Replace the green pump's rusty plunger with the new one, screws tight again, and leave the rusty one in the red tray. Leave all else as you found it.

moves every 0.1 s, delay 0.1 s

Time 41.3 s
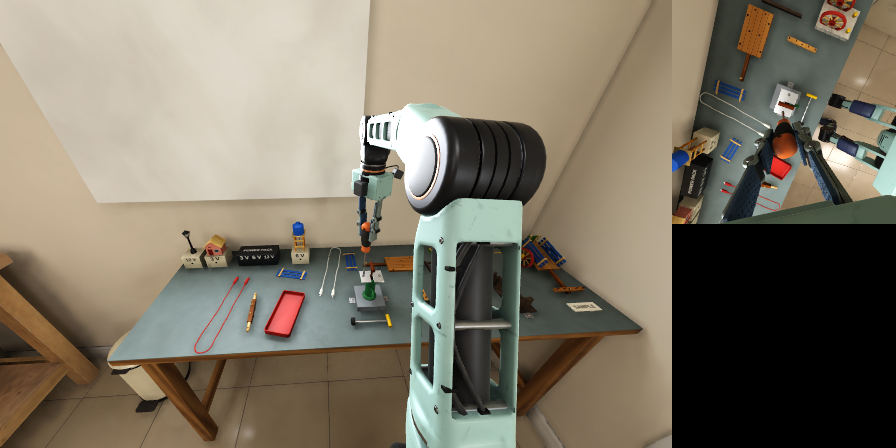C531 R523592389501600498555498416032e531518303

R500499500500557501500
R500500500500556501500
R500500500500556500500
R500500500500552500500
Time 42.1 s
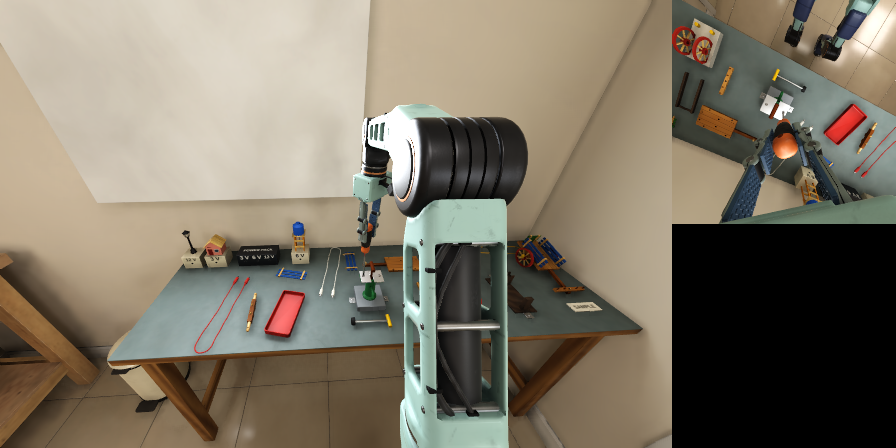C531 R522594389499600499431498427032e527518302

R500503500500444499500
R501503500499442499500
R501503500499443499500
R501503500499443499500
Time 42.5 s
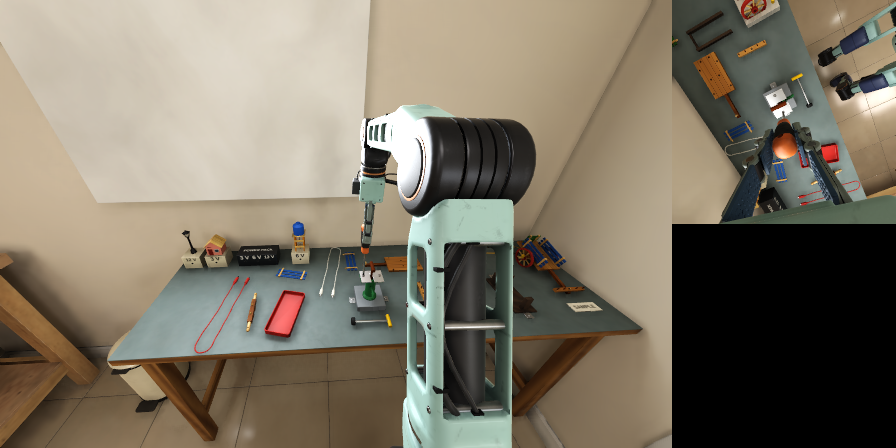C531 R522594389500600499499499400032e529518303

R501503500500443499500e510501501
R501503500500443499500
R501503500500442499500
R501503500499443499500
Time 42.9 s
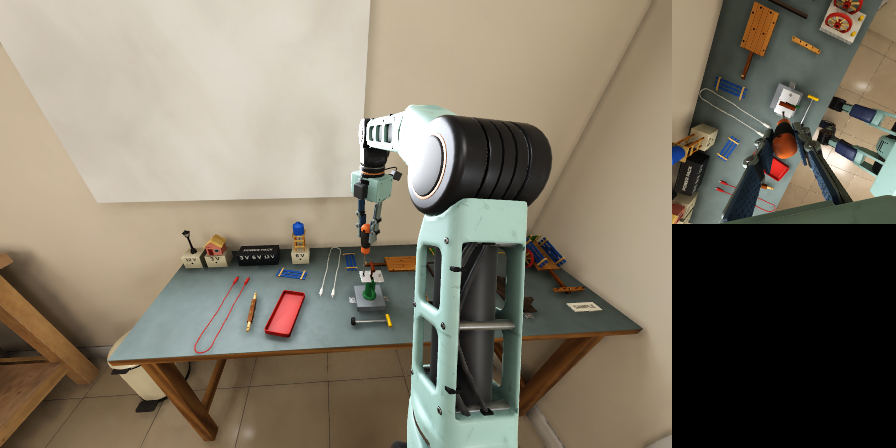C531 R522594389501600499575499434032e532518303

R501503500500443499500
R501503500500442499500
R501503500500443499500
R501503501500443499500
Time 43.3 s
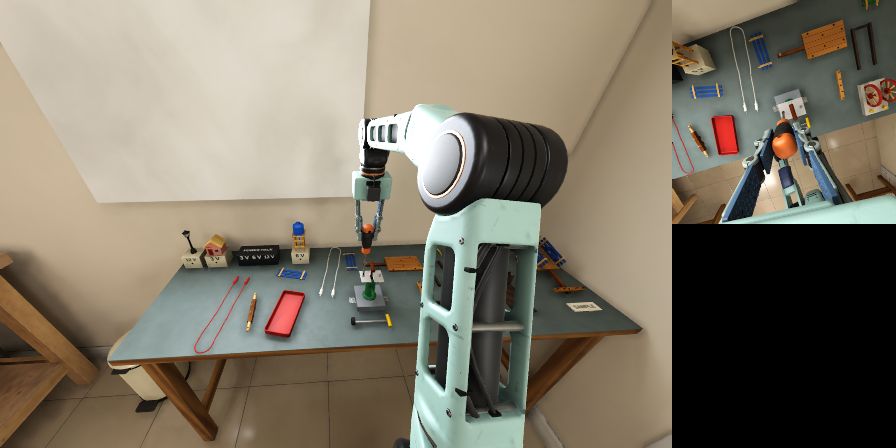C531 R522594389501600500599499513032e535518303

R501503500500443499500
R501503500500443499500e512502500
R501503500500442499500
R501503501500442499500
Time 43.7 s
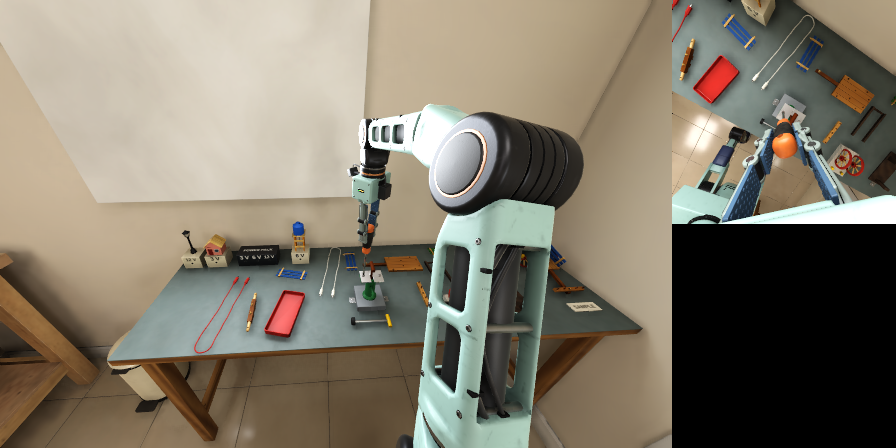C531 R522594389501600501555498583032e539518302

R500503501500443499500
R500503500500443499500
R501503500501443500500
R501503500501447500500
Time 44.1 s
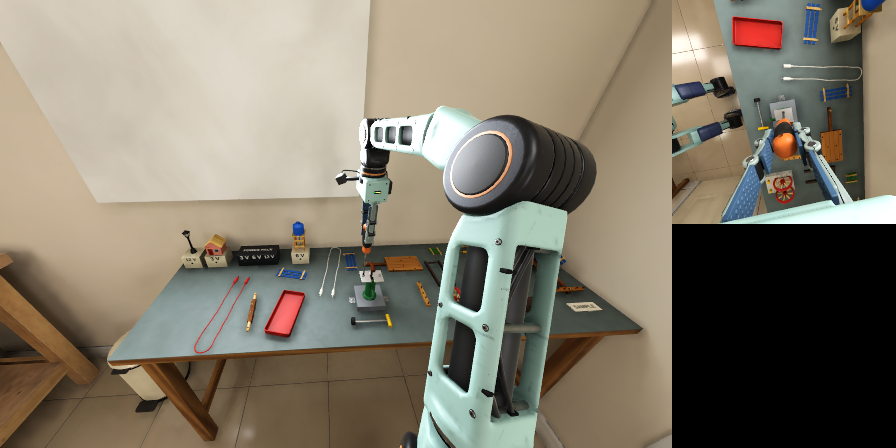C531 R522594389500600501473499596032e543519303

R500503501500466500500
R500503501
R500503500500497500500
Re504501500
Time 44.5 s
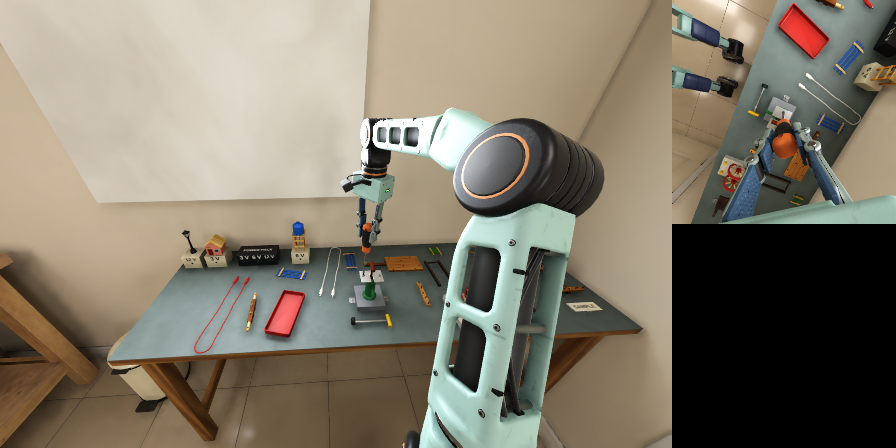C531 R522594389499600501430498571032e546520304

hold
hold
R500499501
R500496501500504500500
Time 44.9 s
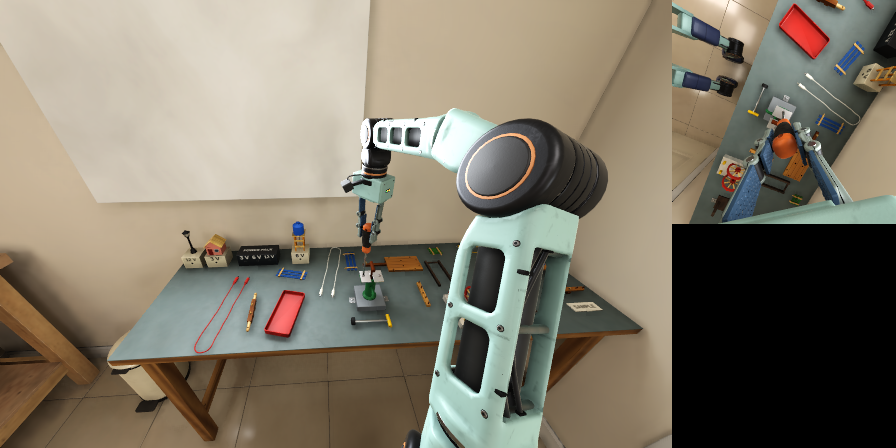C531 R523594389499600502429498571032e547520304

R500495500500523500500
R500497499500544500500
R500499500500554500500
R500500500500556501500
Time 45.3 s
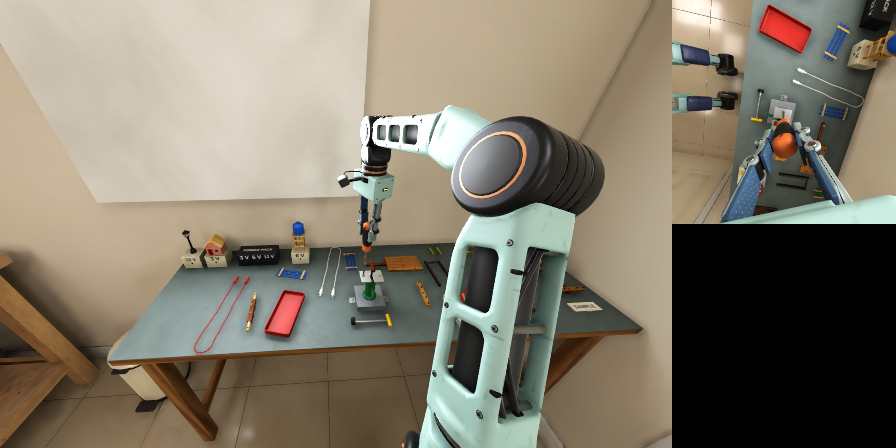C531 R523592389500600502458498591032e544520303

R500499500500556501500
R500499500500556500500
R500500500499556500500
R500500500499557501500
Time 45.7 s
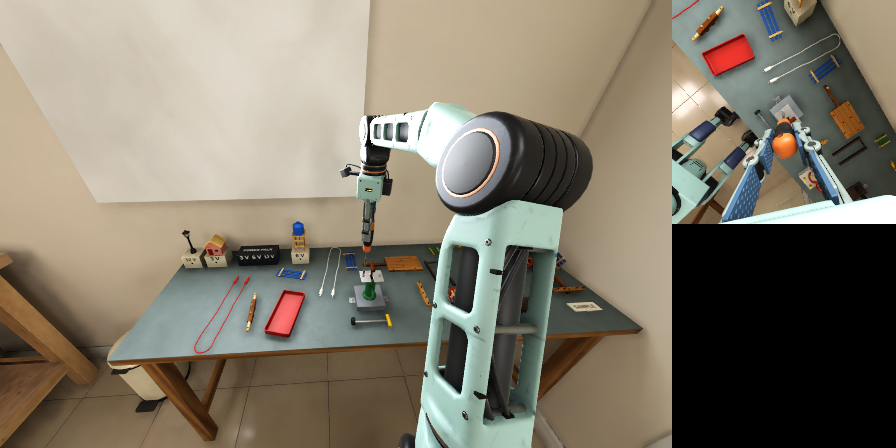C531 R523592389501600502540498592032e539518302

R500500500500556501500
R500499500500556500500e495499501
R500499500500556500500
R500500500500557500500
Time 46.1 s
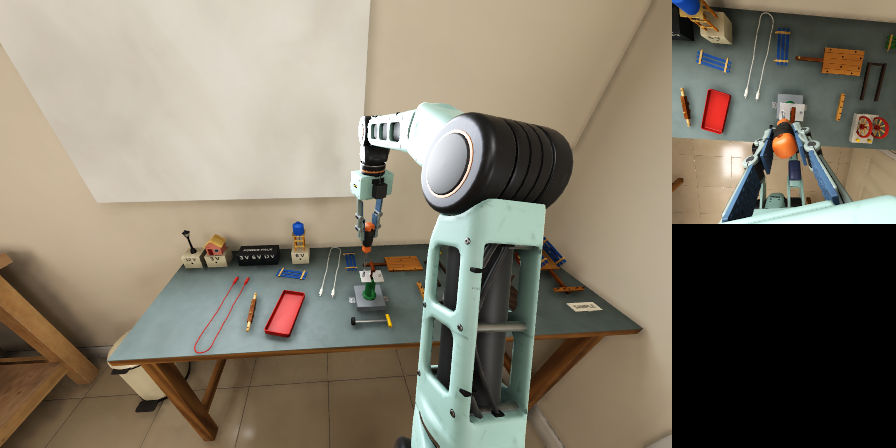C531 R523592389502600500596498529032e536518303

R499500500500556501500
R500500500500556501500
R501500500500557500500
R500500500500556500500
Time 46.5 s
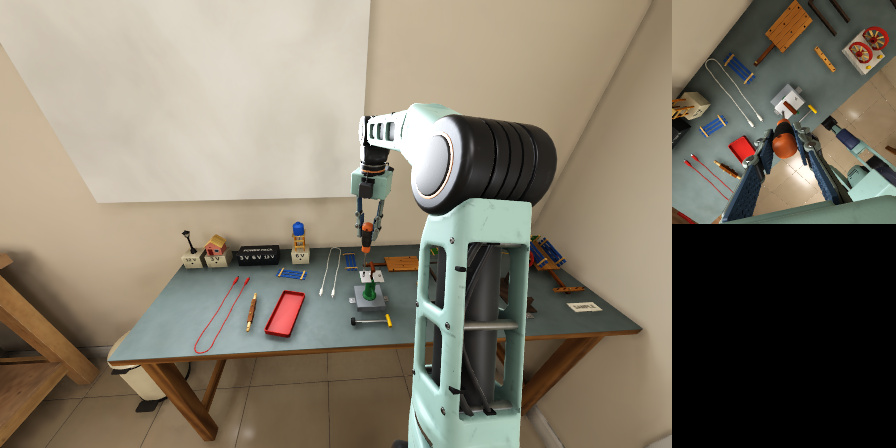C531 R523593389501600499584498446032e533518303

R499499500500556500500
R500499500500556501500
R500500500500556501500
R500500500500556500500
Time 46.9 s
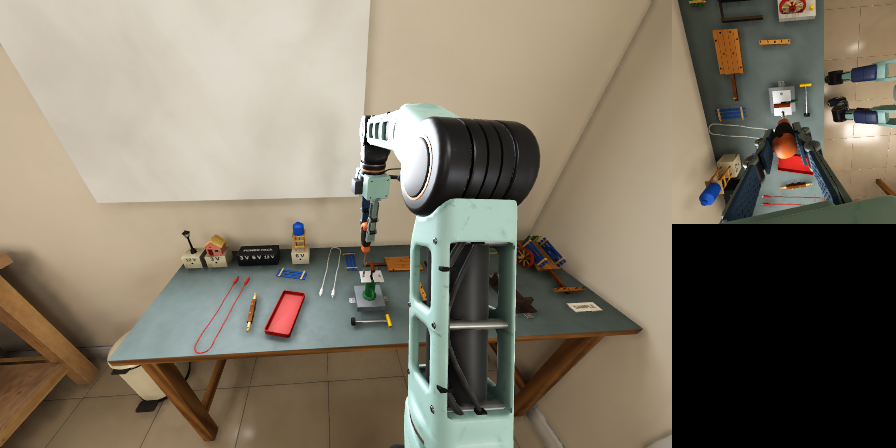C531 R523592389500600498515498401032e529518303

R500500500500556500500e497500499
R500501500500553500500
R500505500500532501500
R499508500500507500500
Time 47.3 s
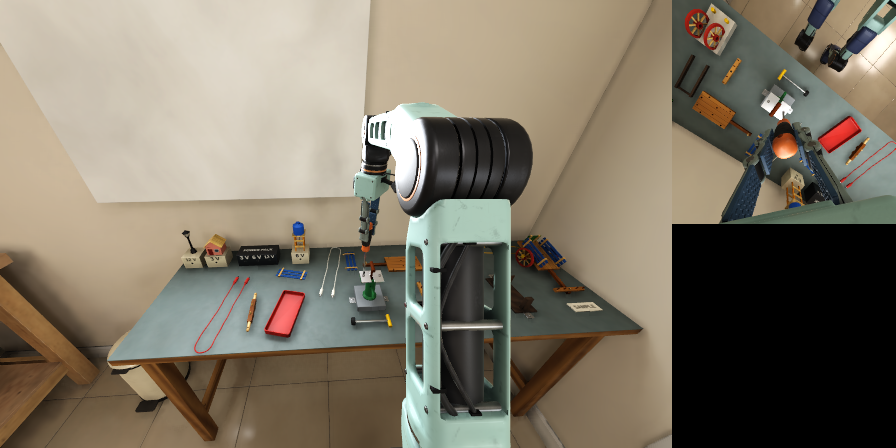C531 R523592389499600499437498423032e527518303

R501506500500478499500
R501504500500455499500
R501504500499445500500
R501504500499443499500
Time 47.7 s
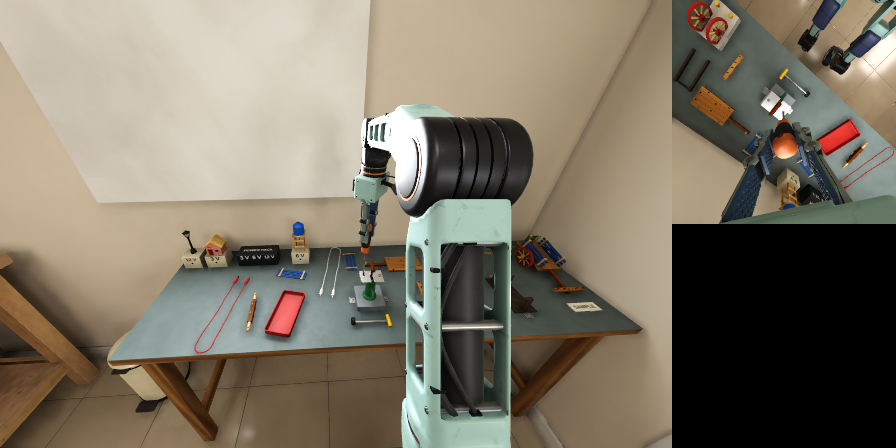C531 R522594390499600499458499409032e528518303

R500504500500442499500
R501504500500443499500
R501504500499442499500
R501504500500442499500
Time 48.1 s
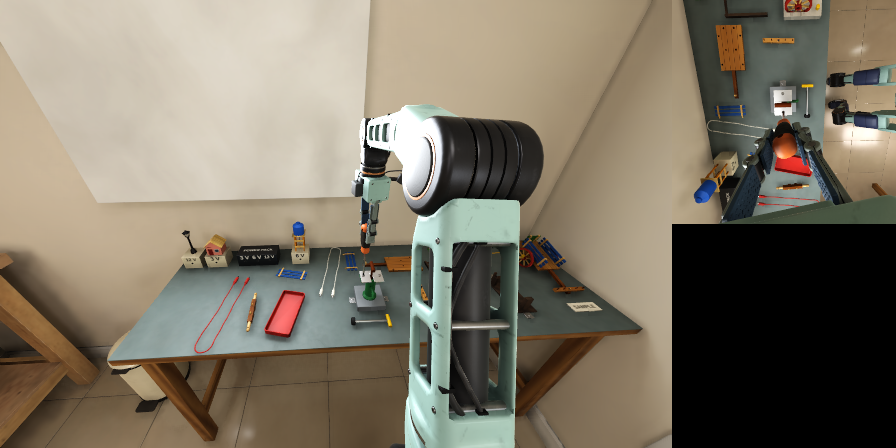C531 R522594390500600499540499409032e530518303

R501504500500443499500e510500500
R501504500500443499500
R501504501499443499500
R501504500500443499500
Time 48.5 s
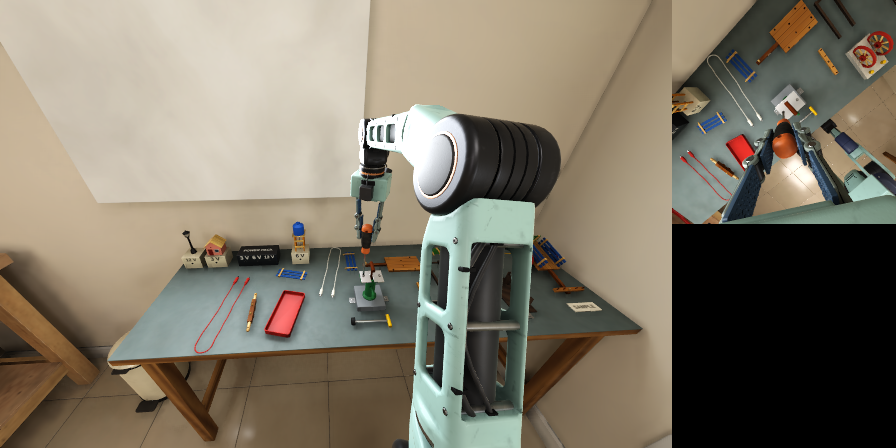C531 R522594389501600500596499471032e534518303

R501504500500443499500
R501504500500443499500
R501504501500442499500
R501504501500442499500
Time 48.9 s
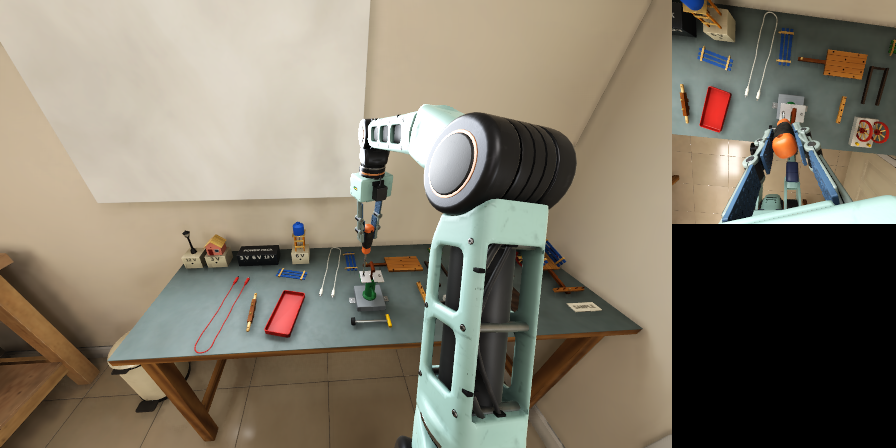C531 R522594389501600501585499553032e537518303

R501504501500443499500e512502501
R501504500500443499500e513503501
R501504500501442499500e513503500
R501504500501442499500e512503501
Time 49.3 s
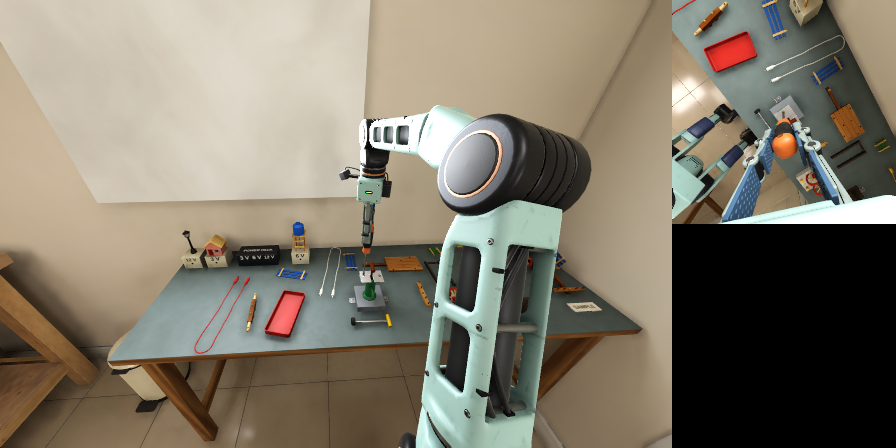C531 R522594389500600501516499599032e541519303

R501504501500443499500
R501504501500447500500
R501504501500466500500
hold
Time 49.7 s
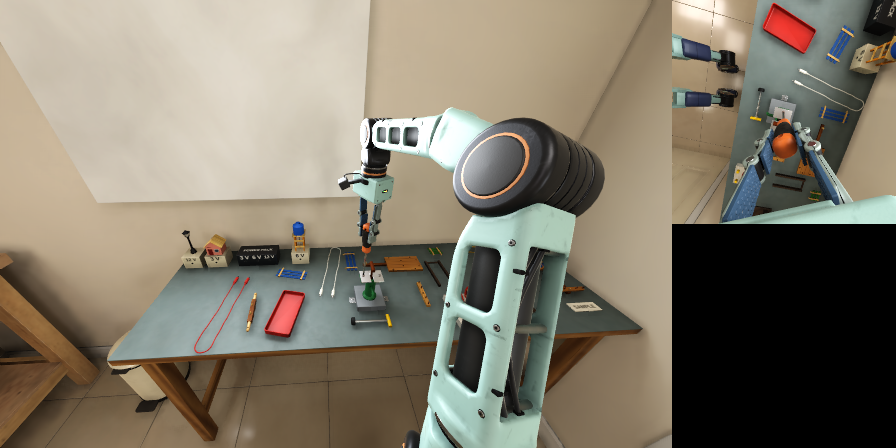C531 R523593389499600501437498578032e546520304

hold
R500504500
R500503500
R500499500
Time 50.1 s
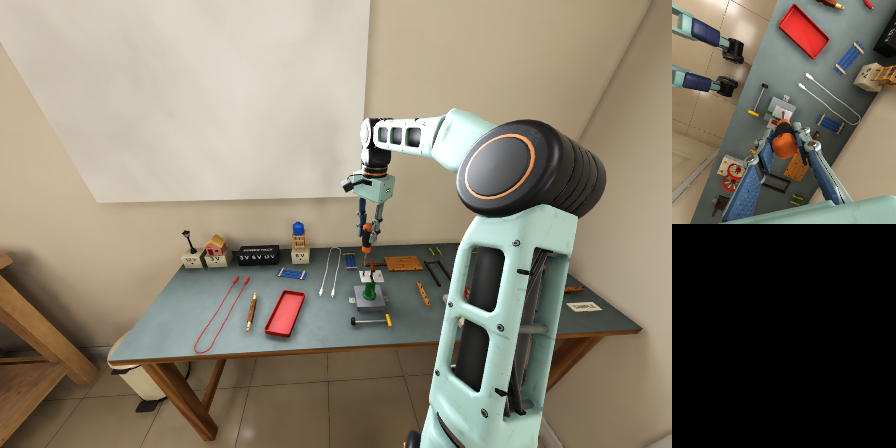C531 R523593389499600501430498571032e547521304

R500496501500503500500
R500495500500523500500
R500497500500544500500
R500499500500554500500
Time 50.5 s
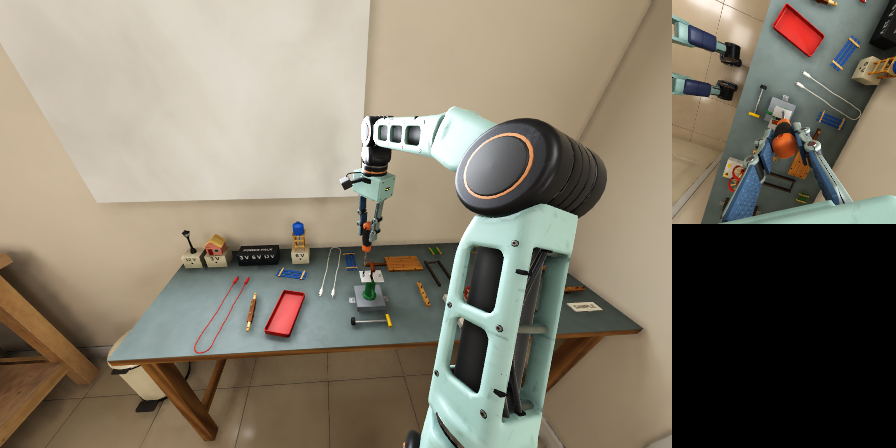C531 R523592389499600502441498581032e546520303

R500499500500556501500
R500500500500556501500
R500500500499556500500
R500500500499556500500
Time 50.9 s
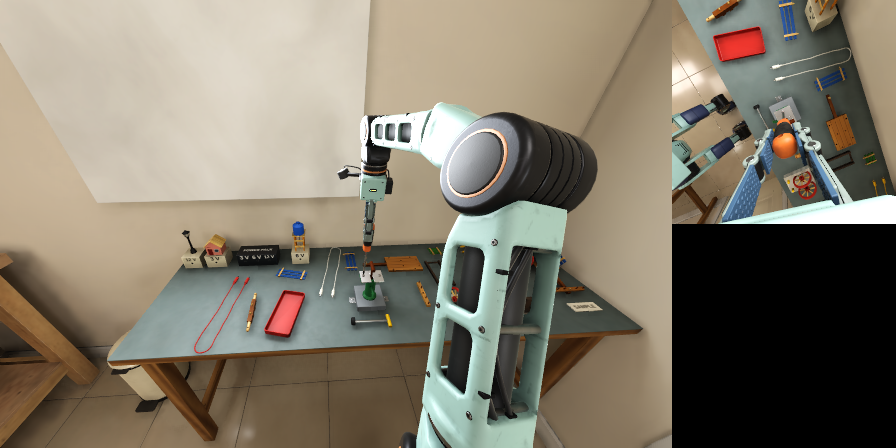C531 R523592389500600502520498598032e541518302

R500500500500556501500
R500499500500556501500
R500499500500557500500e495500501
R499500500500557500500
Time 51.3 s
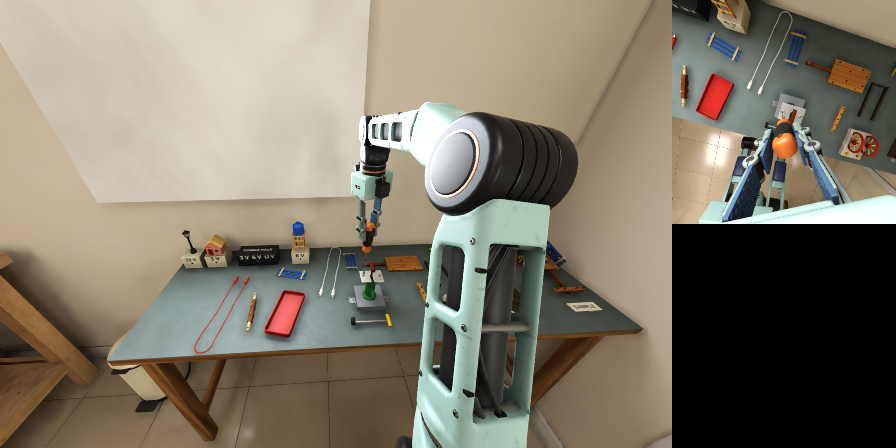C531 R523592389501600500587499549032e536518302

R500500500500556501500
R500499500500555501500
R500500500500556500500
R500500500500557500500
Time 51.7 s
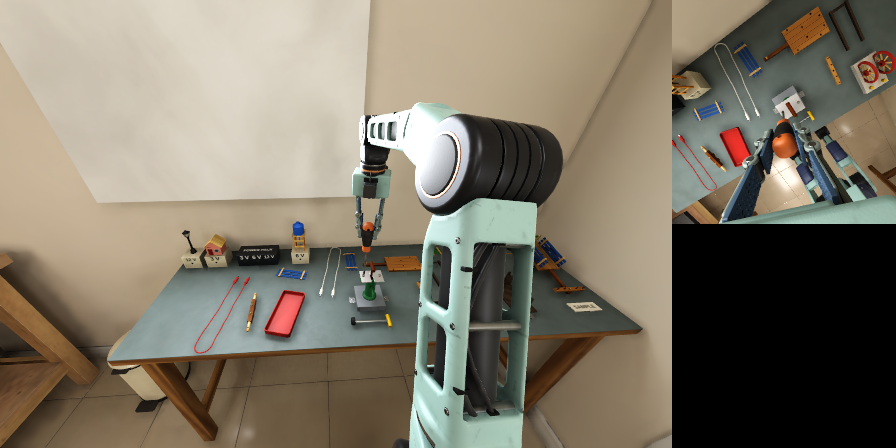C531 R523592389501600499594499467032e534518303

R500500500500556501500
R500500500500556501500
R500500500500556500500
R500499500500556500500
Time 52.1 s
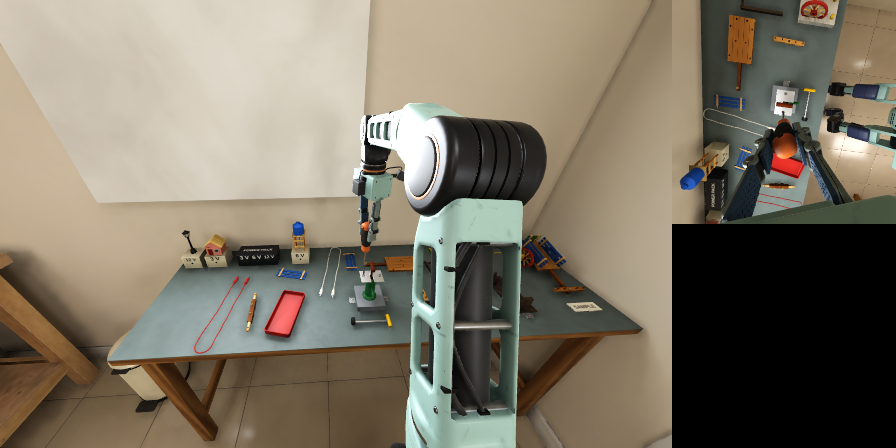C531 R523592389500600499536499407032e530518303

R500499500500556501500
R500500500500556501500
R500501500500552500500e498500499
R500505500500532500500
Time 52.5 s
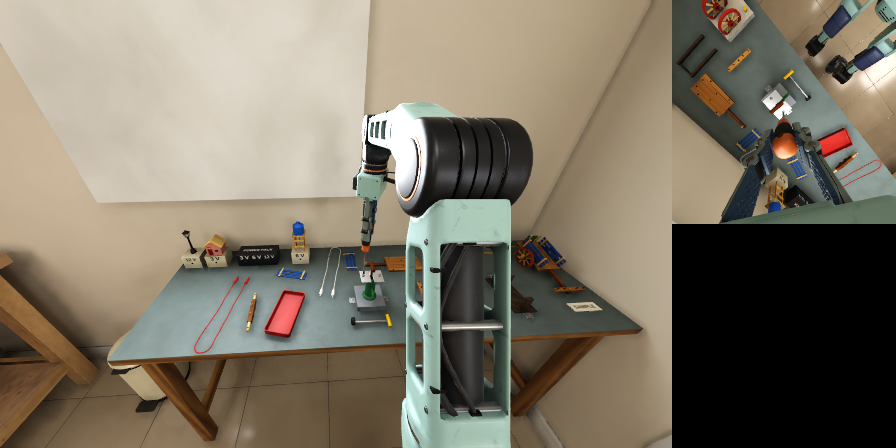C531 R523592389499600499453498412032e527518302

R501508499500508500500
R500506500500478500500
R500504500499455499500
R500504500499445499500
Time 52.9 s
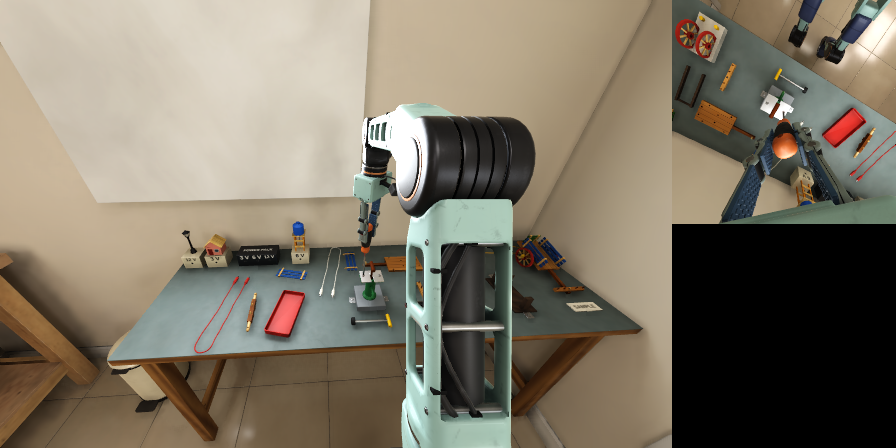C531 R523593389499600500441499419032e528518302

R500504500499443499500
R501504499500442499500
R501504500499443499500
R501504500499443499500
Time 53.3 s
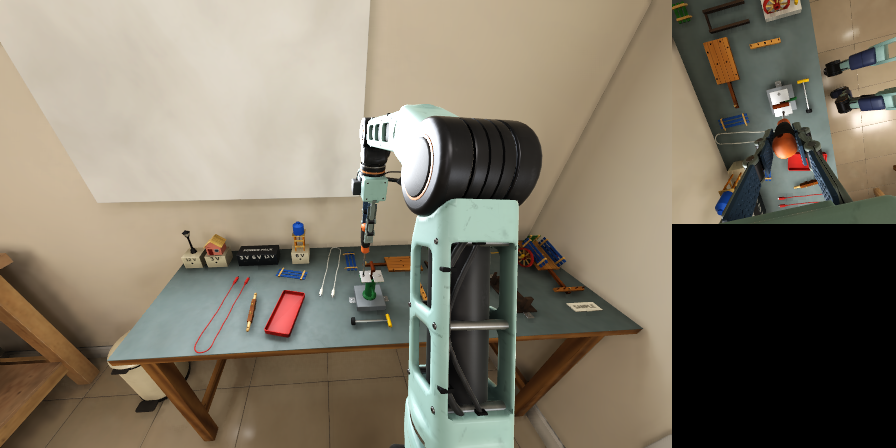C531 R522593389500600499520499402032e530518303

R501504500499442499500
R501504500500443499500
R501504500500443499500
R501504500499443498500e510501501
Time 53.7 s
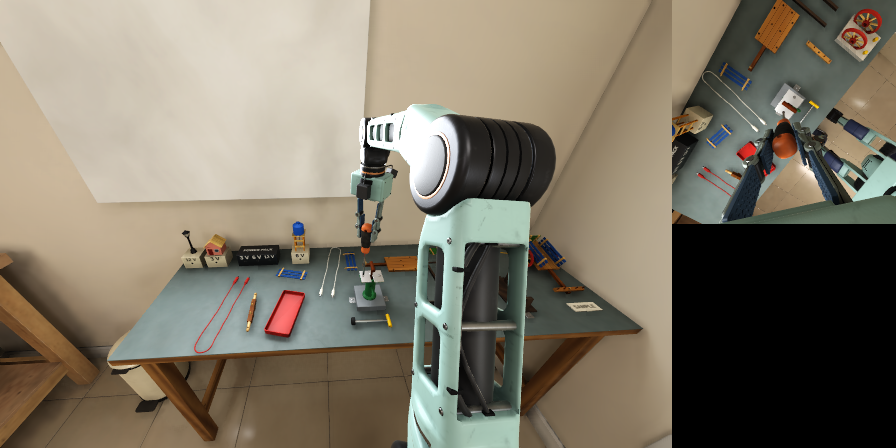C531 R522593390501600500587499451032e533518303

R501504500500443498500
R502504500500442499500
R501504500500442499500
R501504501500443498500
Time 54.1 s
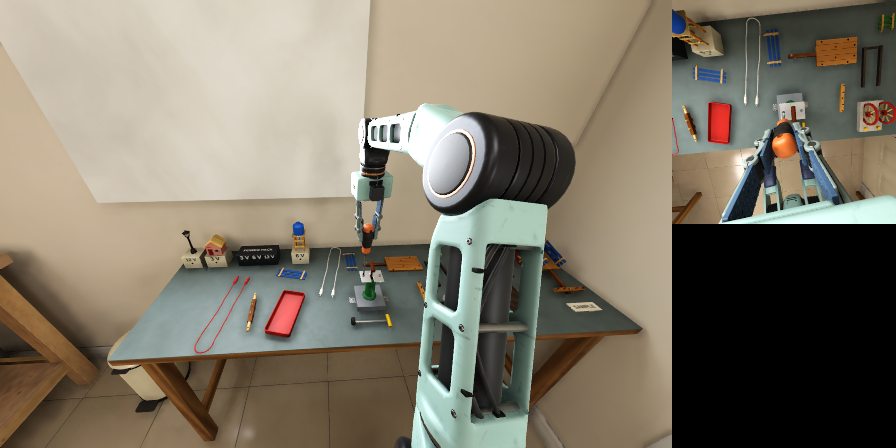C531 R522593389501600501594499534032e537518302

R501504501500443498500
R501504501500442499500
R501504501500443499500
R501504500500442499500e513503502
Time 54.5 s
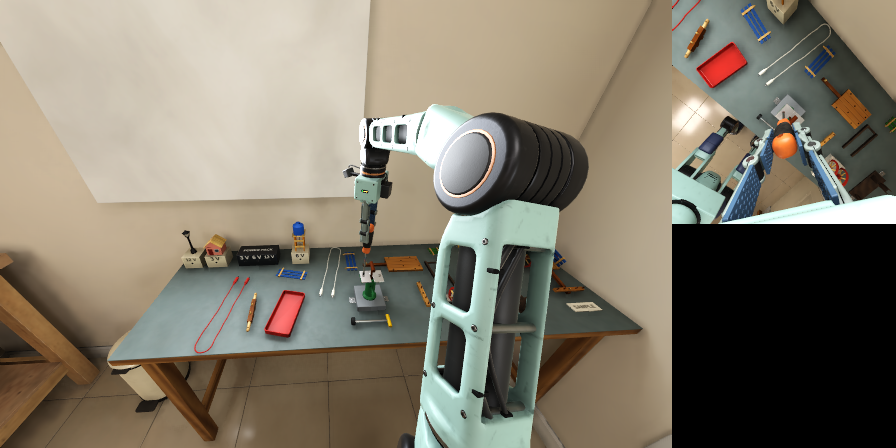C531 R522593389500600501536499593032e540519303

R501504500501443499500e514503502
R501504500501443500500e514504502
R500503501500447499500
R500503501500466499500
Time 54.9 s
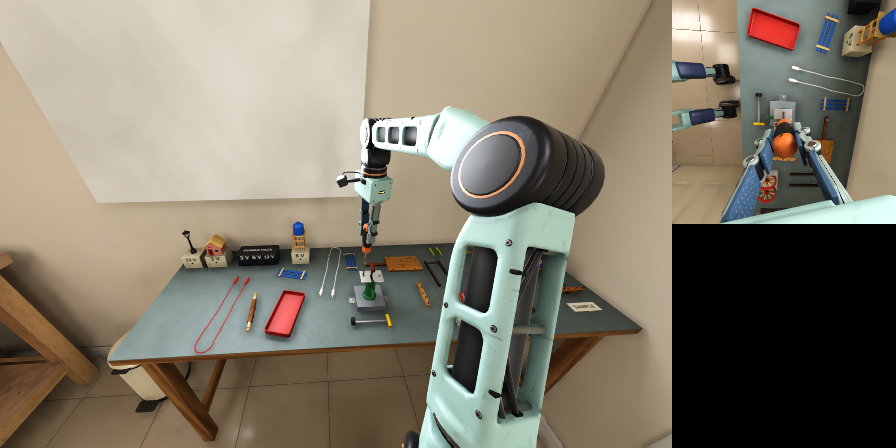C531 R523593389499600502453498588032e545520303

R500503501500487500500
hold
hold
R500498500
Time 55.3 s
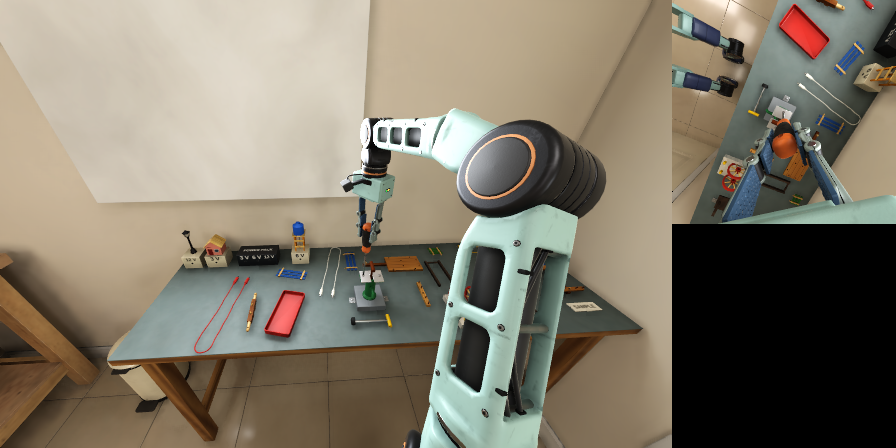C531 R522593389499600501429498571032e547521304

R500493500500501500500
R501489500500508500500
R502489500499517500500
R502486500499528500500
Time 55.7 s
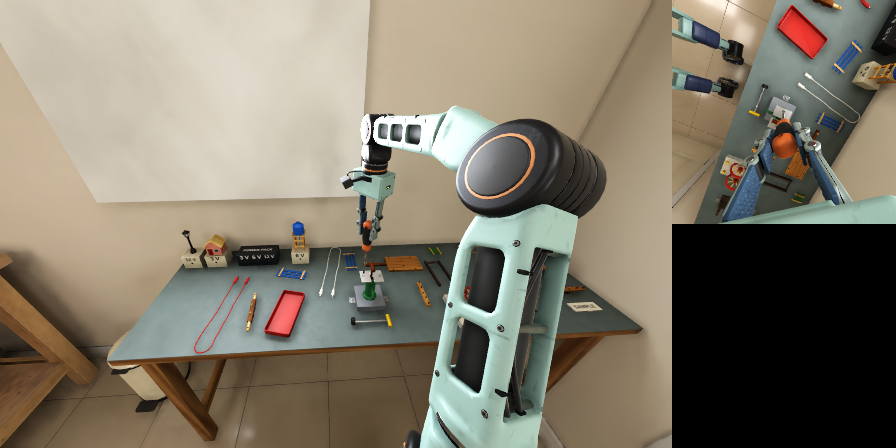C531 R523591389499600501433499574032e546520304

R503483499499538500500
R504481499499545499500
R505482499499549500500
R505486500500551500500
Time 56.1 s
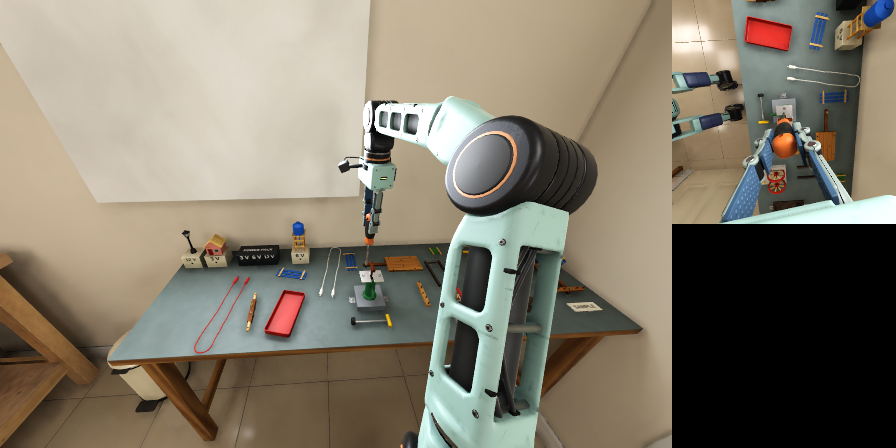C531 R524584389500600500481500598032e543520303

R504489500500552500500
R504492500500552500500
R505496499500552501500
R505497499500552501500
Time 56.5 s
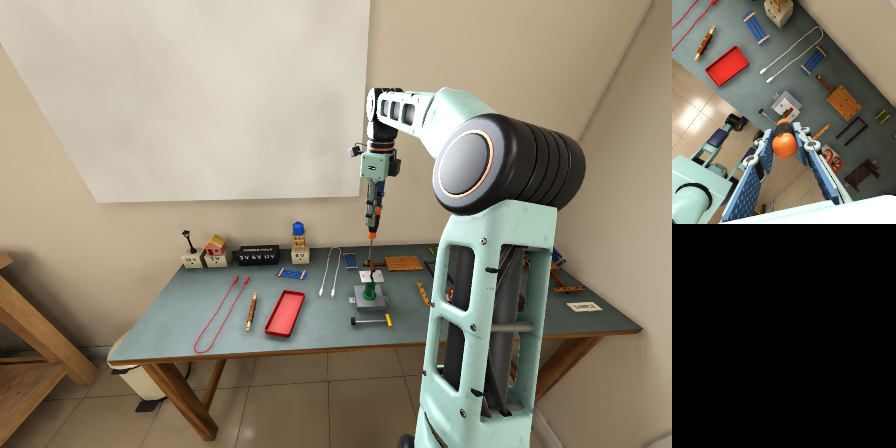C531 R526579389500600500556500583032e539519303

R504498500500551500500
R504498500500552500500e498499500
R505498499500552500500
R505499499500551501500
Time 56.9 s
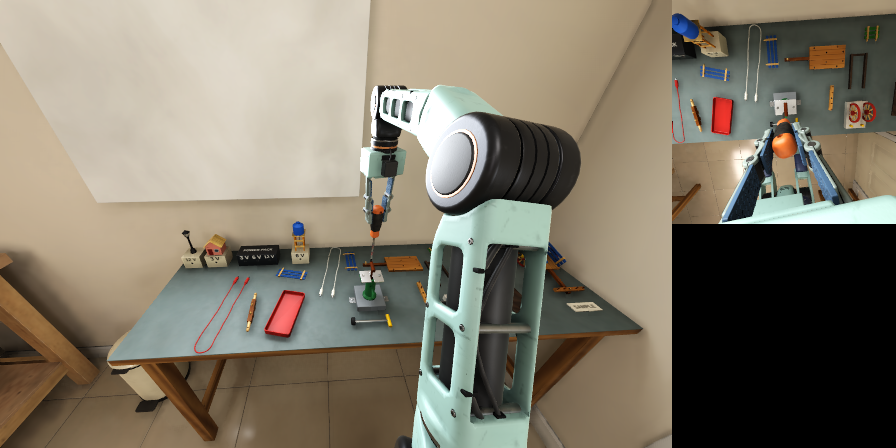C531 R528578389500600500599500517032e537518302

R504499500500552501500
R505499500500552501500
R504498499500552501500
R504498499500552500500
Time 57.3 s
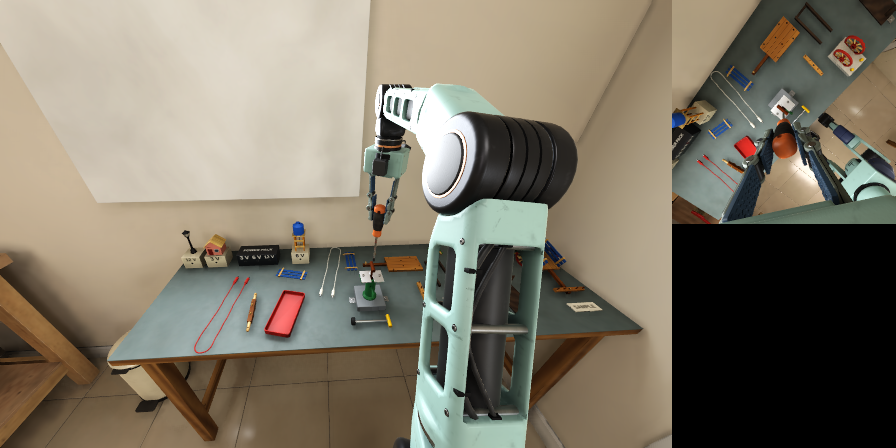C531 R530577389500600500582500442032e535517301

R504499500500552500500
R505500500500551500500
R505499499500552501500
R504499499500552501500
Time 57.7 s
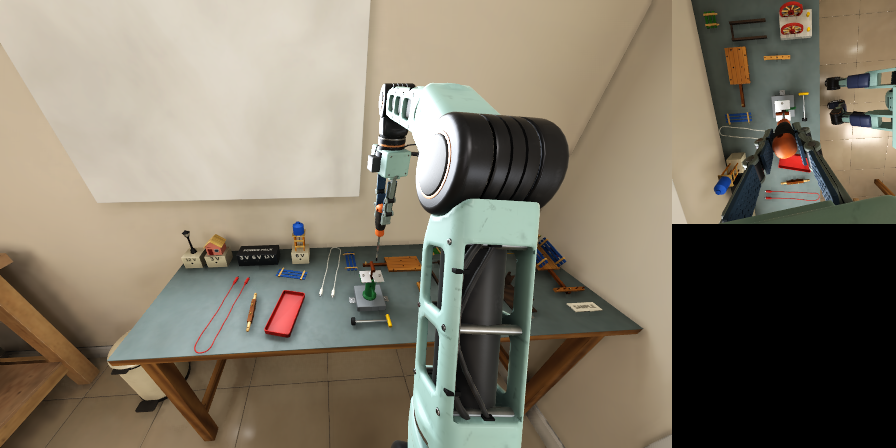C531 R532577388500600500516500401032e533517301

R504501499500549500500
R504508500500542500500
R503514500500534500500
R502519500500522500500
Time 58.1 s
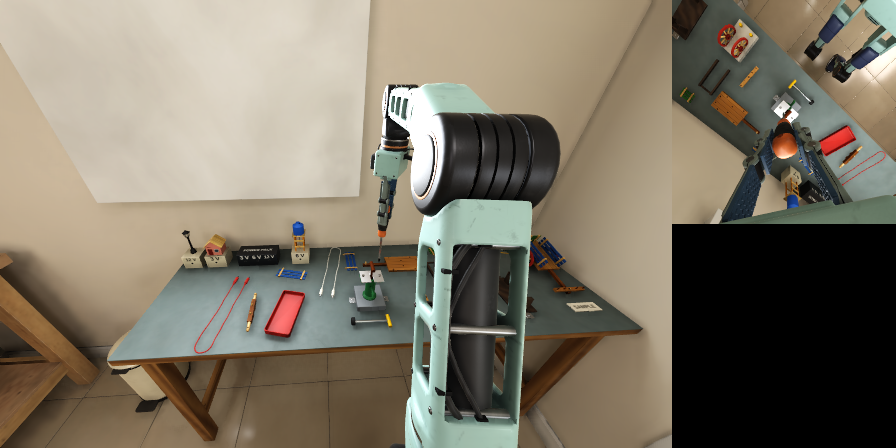C531 R534578388500600500446500416032e531517301

R500520500500510500500
R500513499500504500500
hold
hold
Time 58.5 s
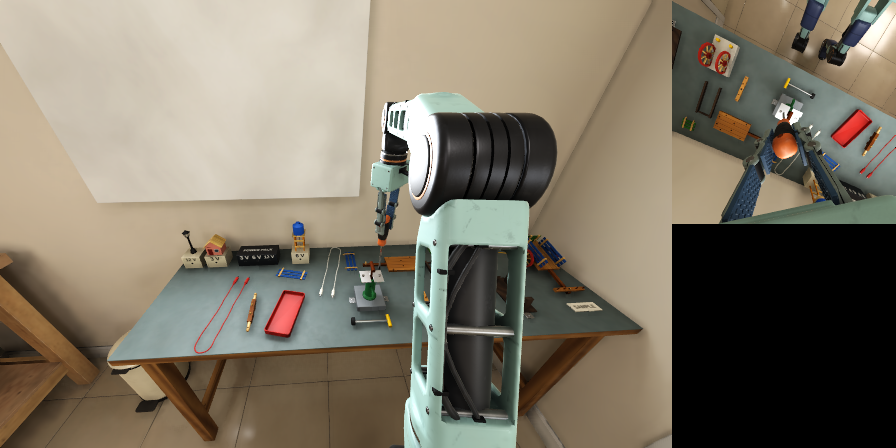C531 R534586388500600500429500429032e530517300

hold
R503507504499500501500
R506514507e507505510
R506518507499500501500
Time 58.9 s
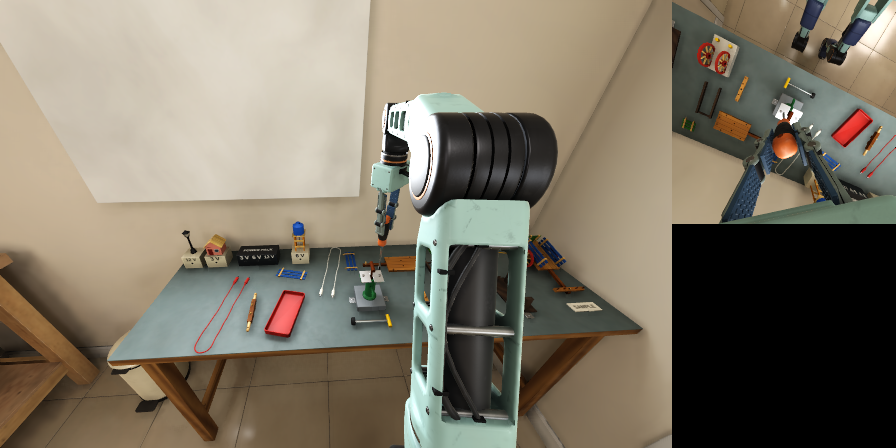C531 R535587389500600500429500429032e531517301

R503515503
R500511501
R500508500501496500500
R500505500501476500500
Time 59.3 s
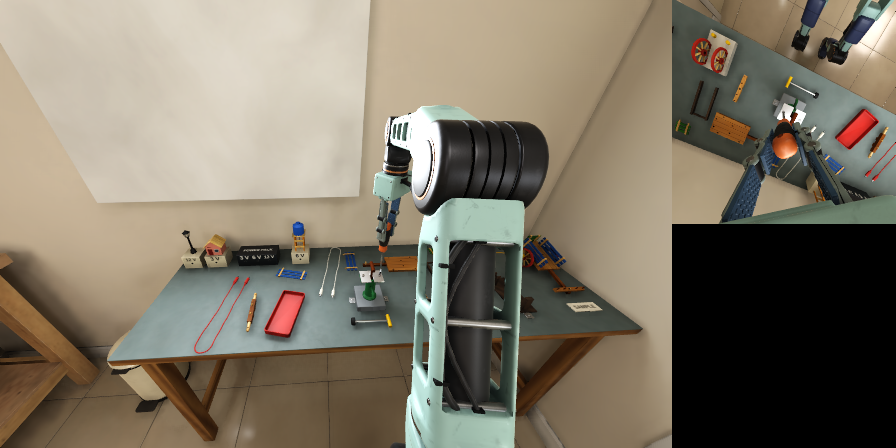C531 R536594390499600499429498429032e532519304

R500504500500455500500
R500504501499445499500
R500504500500443499500
R501505500500444500500
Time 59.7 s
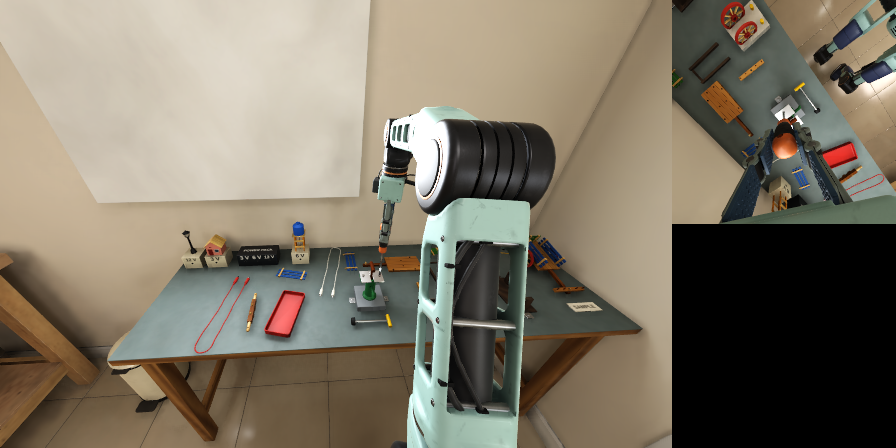C531 R536594391500600499478499402032e534519304

R501504500500444500500
R501504500500443499500
R500504500500443499500
R500504500500443499500e510502500
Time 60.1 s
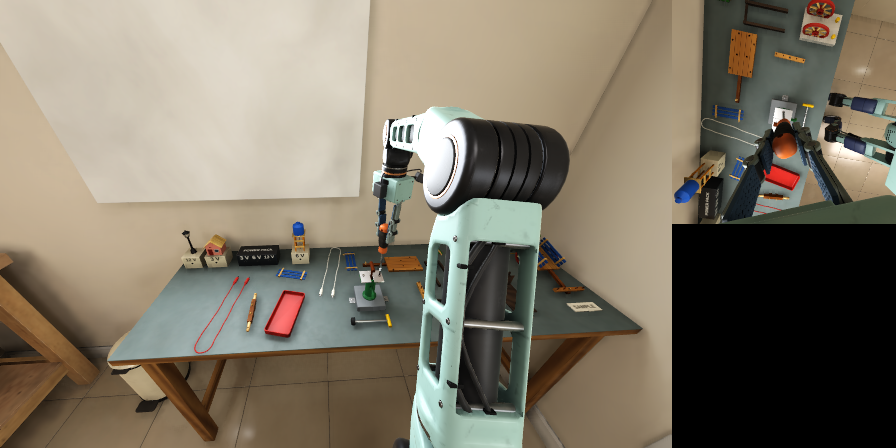C531 R536594391500600499559499419032e536519303

R501504501500443499500e511502500
R501504500500443499500e510501500
R501504500500444499500
R501504500500444499500
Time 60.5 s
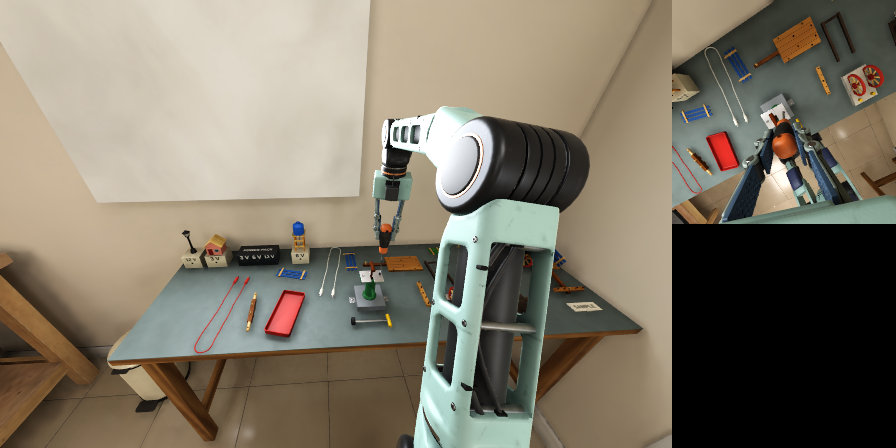C531 R536594391501600500600499493032e540519303

R501504501500443499500
R501504501500444499500
R501504501500443499500
R501504501500443499500
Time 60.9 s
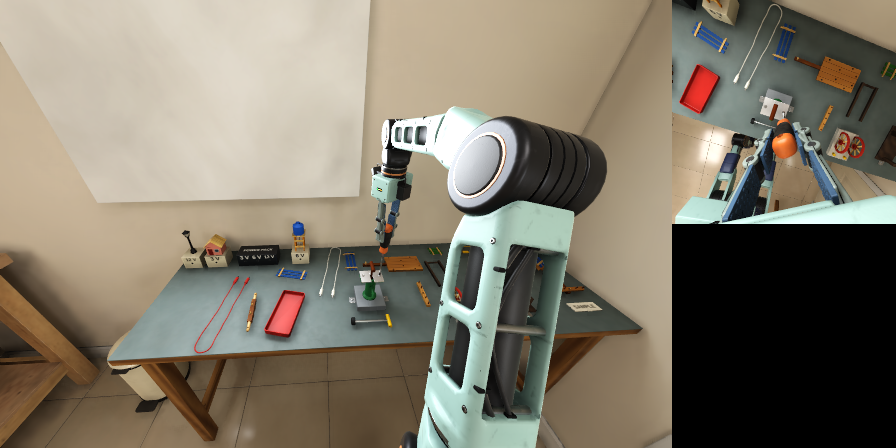C531 R536594391501600501571499570032e544519303

R501504501501444499500
R501504500501444500500e514503500
R501504501501444500500e516504501
R501504501500444500500
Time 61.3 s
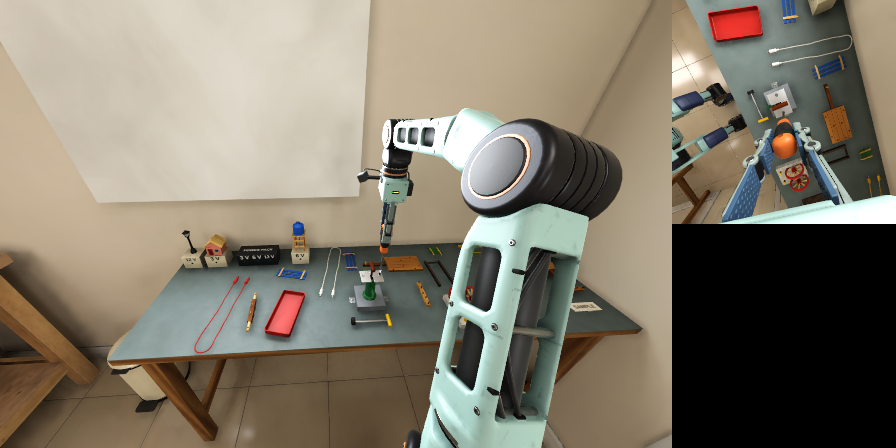C531 R536594391500600501493499600032e549520303

R500504501500447500500
R500504500501466500500
hold
hold
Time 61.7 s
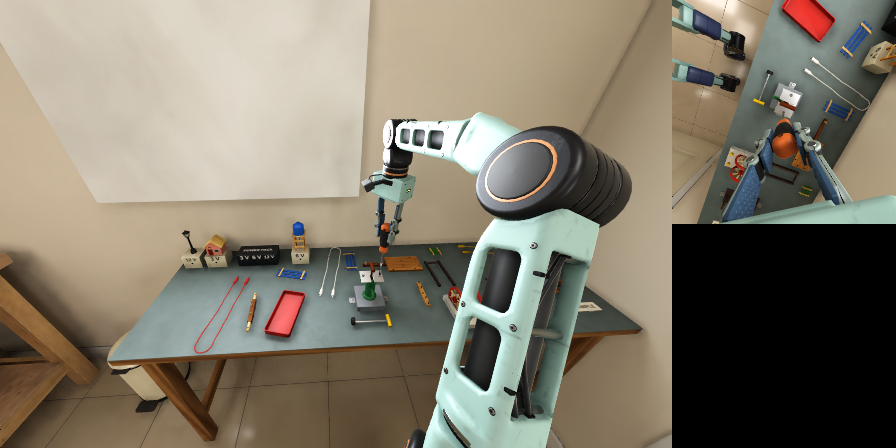C531 R536594390499600501430499572032e553522303

hold
R500500501
R500496501500504500500
R500495501500523500500
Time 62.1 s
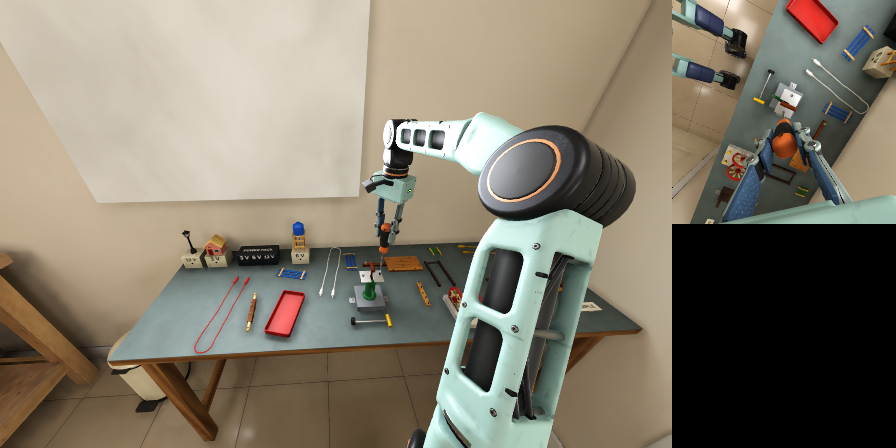C531 R536594390499600501429499571032e553522303

R500497500500545500500
R500499500500555501500
R500499500500556501500
R500499500499556500500
